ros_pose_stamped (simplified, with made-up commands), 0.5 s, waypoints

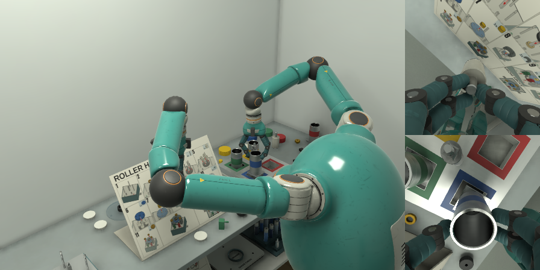R 389 -167 156, -6 -2 -100, -92 -39 6, 40, tips 0 -29 145, 12 28 147, -12 28 146. L 422 248 267, 1 1 -100, 52 -85 0, 3, tips 0 11 145, 12 -11 147, -12 -6 145. Base. Camera -336 1043 979, 56 -69 -46, -78 -62 -4
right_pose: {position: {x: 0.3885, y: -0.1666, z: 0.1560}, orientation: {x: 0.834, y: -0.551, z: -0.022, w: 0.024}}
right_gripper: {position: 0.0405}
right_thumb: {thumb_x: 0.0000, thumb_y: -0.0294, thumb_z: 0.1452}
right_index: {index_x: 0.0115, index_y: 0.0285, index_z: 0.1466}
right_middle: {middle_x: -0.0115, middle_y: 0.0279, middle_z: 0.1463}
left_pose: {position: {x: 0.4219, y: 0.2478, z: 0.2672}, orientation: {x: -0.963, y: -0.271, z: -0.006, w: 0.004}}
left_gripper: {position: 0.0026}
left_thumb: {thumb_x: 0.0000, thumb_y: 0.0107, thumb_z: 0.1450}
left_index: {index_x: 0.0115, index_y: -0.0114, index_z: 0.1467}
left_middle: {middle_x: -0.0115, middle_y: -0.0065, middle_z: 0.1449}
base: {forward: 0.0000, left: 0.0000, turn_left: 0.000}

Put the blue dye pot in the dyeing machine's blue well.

right_pose: {position: {x: 0.3969, y: -0.1689, z: 0.1574}, orientation: {x: 0.835, y: -0.549, z: -0.014, w: 0.021}}
right_gripper: {position: 0.0252}
right_thumb: {thumb_x: 0.0000, thumb_y: -0.0148, thumb_z: 0.1412}
right_index: {index_x: 0.0115, index_y: 0.0160, index_z: 0.1436}
right_middle: {middle_x: -0.0115, middle_y: 0.0166, middle_z: 0.1435}
left_pose: {position: {x: 0.4211, y: 0.2487, z: 0.2674}, orientation: {x: -0.963, y: -0.271, z: -0.006, w: 0.003}}
left_gripper: {position: 0.0000}
left_thumb: {thumb_x: 0.0000, thumb_y: 0.0070, thumb_z: 0.1432}
left_index: {index_x: 0.0115, index_y: -0.0048, index_z: 0.1440}
left_middle: {middle_x: -0.0115, middle_y: -0.0072, middle_z: 0.1445}
base: {forward: 0.0001, left: 0.0000, turn_left: 0.000}
